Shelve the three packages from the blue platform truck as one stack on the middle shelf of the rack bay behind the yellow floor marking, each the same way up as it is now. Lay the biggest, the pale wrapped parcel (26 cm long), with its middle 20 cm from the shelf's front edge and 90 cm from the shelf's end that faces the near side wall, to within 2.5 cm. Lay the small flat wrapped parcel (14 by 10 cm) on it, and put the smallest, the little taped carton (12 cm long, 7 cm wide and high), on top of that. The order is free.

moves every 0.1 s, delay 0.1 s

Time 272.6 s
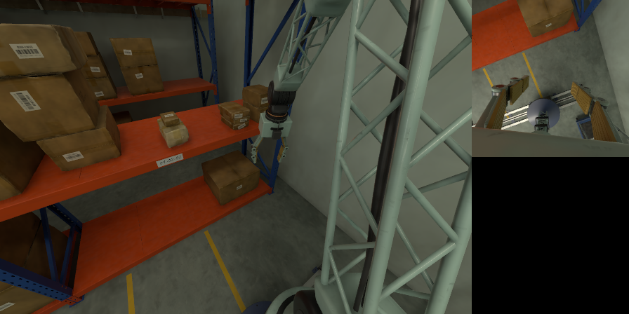C538 R538628409499599510600500506118e542456320 E485538

B505486450
B506485446
B507484442
B509482439
B511480436
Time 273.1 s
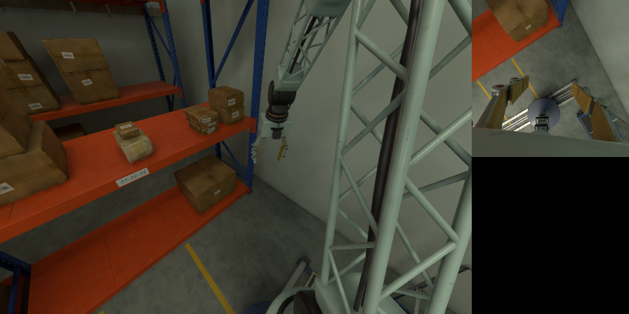C538 R538627409499599510600501506118e543456320 E485538

B513479432
B515478429
B518477427
B521476424
B523476421
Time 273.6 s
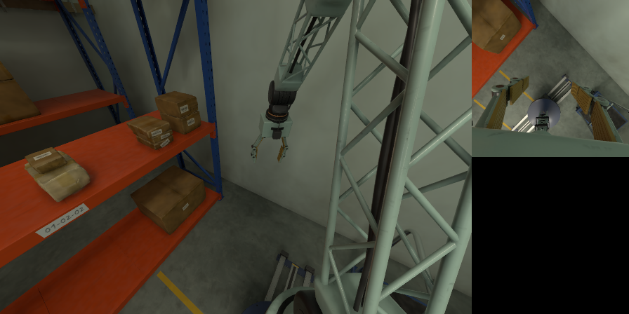C538 R538627409498599510600501506118e543456321 E485538

B526476419
B529477418
B531477417
B534478415
B537481414
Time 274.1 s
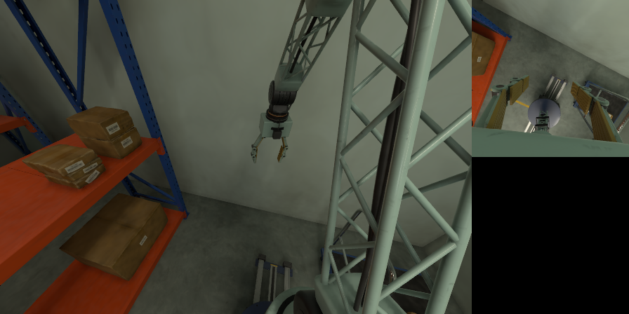C538 R539628409498599510600501506118e543456320 E485538

B538483413
B539485413
B541487413
B542490413
B542493413
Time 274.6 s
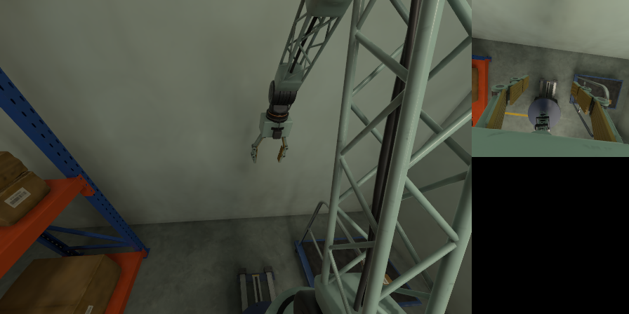C538 R539627409498599510600502506118e543456321 E485538

B541496414
B540499415
B539501416
B537503418
B535506420
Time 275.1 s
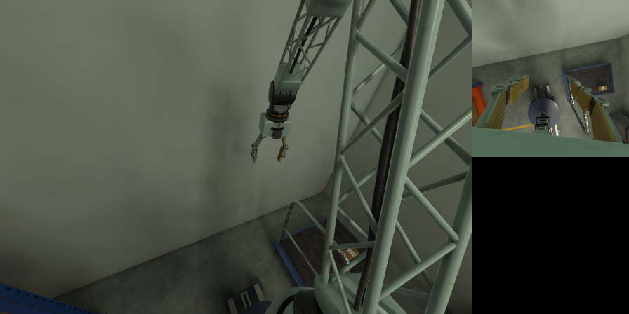C538 R538627409498599510600502506117e543456321 E485538

B533508422
B531508424
B528509426
B525511429
B522511432
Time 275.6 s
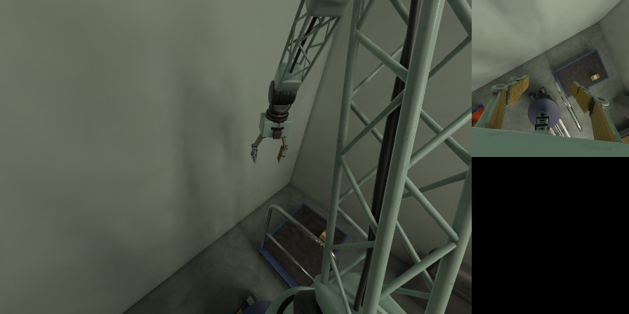C538 R538628409498599510600501506118e543456320 E485538

B520511435
B517511438
B515510441
B513510445
B511510450
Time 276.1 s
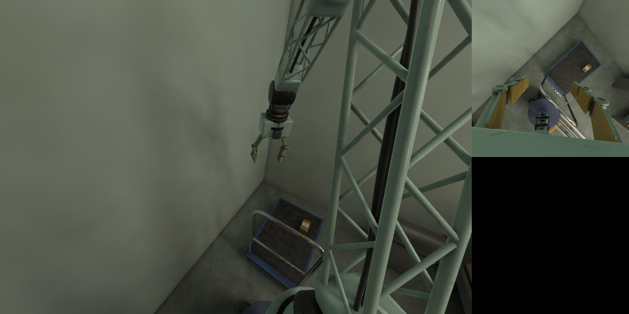C538 R538627409498599510600501506118e543456321 E485538

B510508454
B508507458
B506507462
B505506467
B504505471
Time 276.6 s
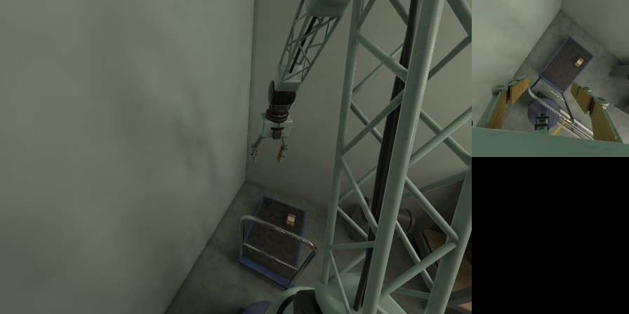C538 R538627409498599510600501506118e543456321 E485538

B503504475
B503503480
B502502486
B501502491
B500501495
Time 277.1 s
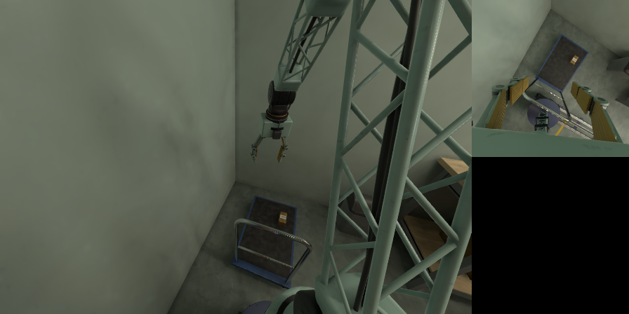C538 R538628408499599510600501506118e542456320 E485538

hold
hold
hold
R501503501
R505516503501501500500
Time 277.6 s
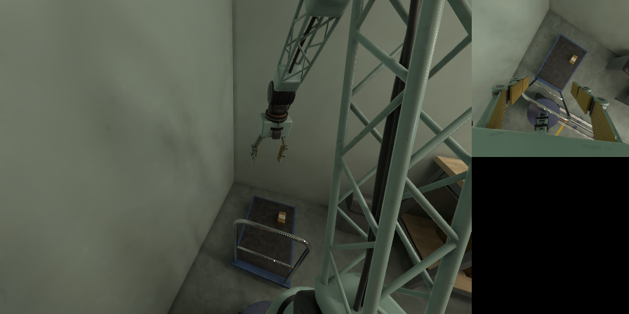C538 R538627409499599510600500506118e542456320 E485538

R510532506502502500500
R515544509503502500500
R517548511503502499500
R517550510503503499500
R516550511504503499500
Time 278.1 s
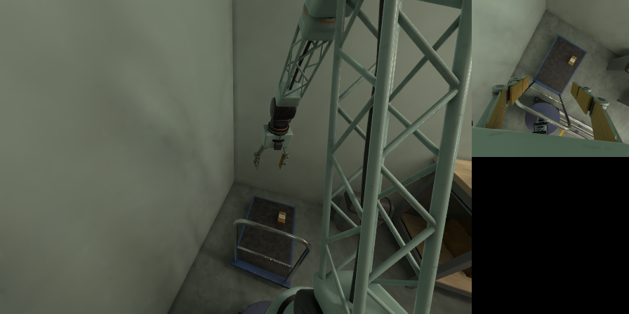C538 R544645412500599513600500503117e545464335 E485538

R517549510504503499500
R518550510504503499500
R517551510504503500500
R517550510504503500500
R517548510504503499500
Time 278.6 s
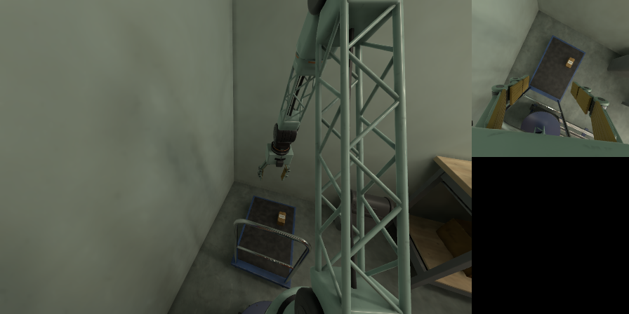C538 R553673418501598518600500498118e550480358 E485538

R516547510504503498500
R518547510505503498500
R520549510505503499500
R518551510504502499500
R517551511504503499500
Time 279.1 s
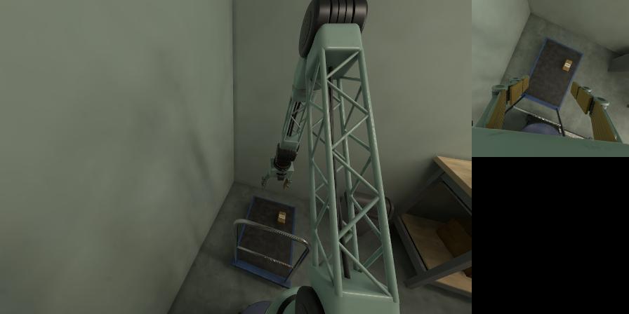C538 R562699423503597523600499492118e557501379 E485538

R517550511504503499500
R517550511504503499500
R517551510504503499500
R517551510504503499500
R517551510504503499500
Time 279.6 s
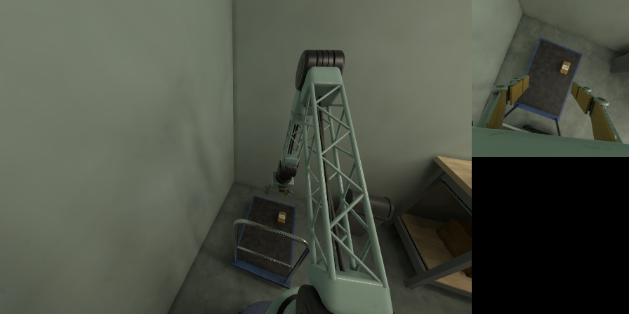C538 R571727429505596528599499487118e565528396 E485538

R517550511504503499500
R517550510504503499500
R517550510505503499500
R517551511505503499500
R517551511504503499500
